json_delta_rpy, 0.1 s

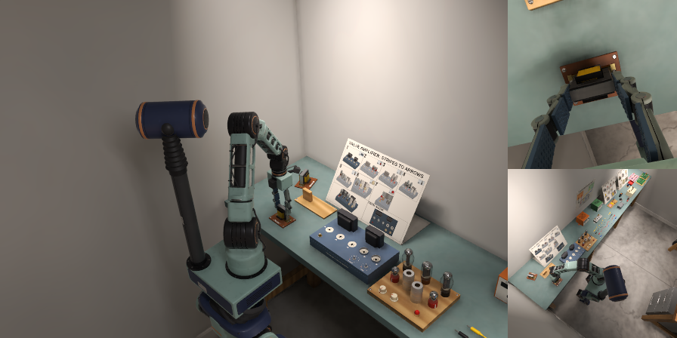R 421 226 67, 1 1 -100, -7 -100 -1, 57. Base. Camera -714 -1066 1420, 51 66 -55, 74 -66 -10

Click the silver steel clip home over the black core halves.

{"arm": {"position": {"x": -0.1, "y": 0.1, "z": -2.0}, "grip": 0.34}}
